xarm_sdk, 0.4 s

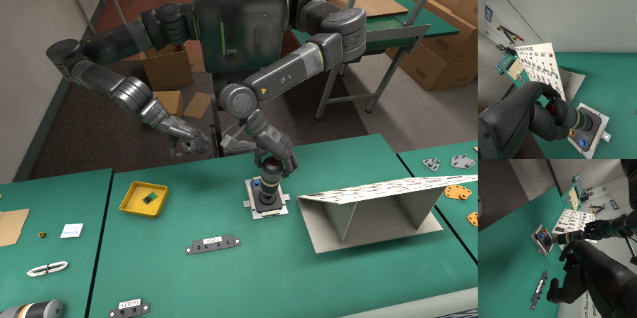R 436 -216 201, 47 2 -88, -1 100 1, 25, tips 16 20 106, 16 75 107, 7 44 74, -10 40 66, -21 39 59. L 517 5 207, 0 0 -100, -50 -87 0, 57, tips 14 -10 124, 23 -83 126, 6 -82 125, -10 -40 66, -22 -39 59. Base. Camera 854 -130 734, -59 7 -81, 16 99 -2
right.set_servo_cartesian([436.3, -216.0, 200.6, 179.4, 27.9, -179.5])
right.set_gripper_position(219)
right.move_thumb(16.1, 19.6, 106.1)
right.move_index(16.5, 74.7, 107.3)
right.move_middle(6.5, 44.0, 74.4)
right.move_ring(-9.6, 40.3, 66.1)
right.move_little(-21.4, 39.4, 59.3)
left.set_servo_cartesian([516.7, 5.4, 206.8, -179.9, 0.0, -29.9])
left.set_gripper_position(505)
left.move_thumb(14.4, -10.1, 124.5)
left.move_index(23.3, -82.6, 125.6)
left.move_middle(6.4, -81.7, 125.3)
left.move_ring(-9.8, -39.9, 65.9)
left.move_little(-21.6, -39.3, 59.2)
base.move(0.0, 0.0, 0.0)

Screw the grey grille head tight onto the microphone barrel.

right.set_servo_cartesian([436.2, -215.8, 200.9, 179.3, 27.9, -179.5])
right.move_thumb(16.1, 19.4, 106.0)
right.move_index(16.8, 74.8, 107.2)
right.move_ring(-9.6, 40.4, 66.2)
right.move_little(-20.9, 39.7, 58.5)
left.set_servo_cartesian([516.8, 6.3, 205.5, -180.0, 0.2, -27.0])
left.set_gripper_position(475)
left.move_thumb(14.6, -8.9, 124.5)
left.move_index(23.3, -75.1, 125.6)
left.move_middle(6.5, -79.7, 125.4)
left.move_ring(-9.9, -40.0, 65.7)
left.move_little(-21.4, -39.3, 59.3)
base.move(-0.1, 0.1, 0.0)
